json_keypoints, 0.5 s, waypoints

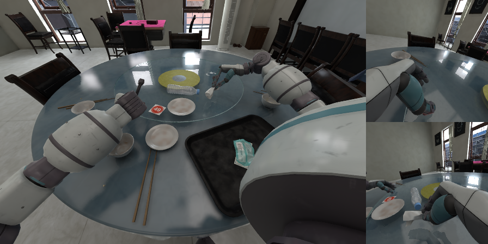R 532 -691 102, 21 65 -73, 97 -7 22, 0, tips 21 49 154, 31 63 155, 5 61 153. L 795 -304 62, 35 -62 -70, -89 -46 -4, 62, tips 21 -17 154, 30 -99 155, 6 -100 154. Camera 230 -60 480, 46 -52 -71, -75 -66 0
{"right": {"points": [506.9, -768.9, 190.2, 522.5, -690.3, 100.3, 541.9, -691.8, 104.7], "thumb": [21.0, 49.3, 154.0], "index": [30.9, 62.7, 155.0], "middle": [4.6, 60.5, 153.4]}, "left": {"points": [752.6, -229.8, 146.6, 758.3, -323.0, 60.7, 831.1, -285.1, 63.8], "thumb": [21.1, -16.8, 153.5], "index": [29.7, -99.0, 154.5], "middle": [5.8, -99.7, 154.0]}}

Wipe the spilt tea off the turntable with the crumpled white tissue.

{"right": {"points": [479.9, -687.8, 170.9, 494.0, -607.9, 81.9, 513.5, -609.0, 86.2], "thumb": [25.1, 83.8, 139.0], "index": [28.0, 39.2, 144.3], "middle": [6.3, 52.1, 148.7]}, "left": {"points": [754.5, -229.4, 140.8, 758.8, -323.0, 55.2, 832.0, -284.7, 56.9], "thumb": [20.9, -16.9, 153.1], "index": [29.7, -98.8, 154.6], "middle": [2.8, -100.7, 155.9]}}
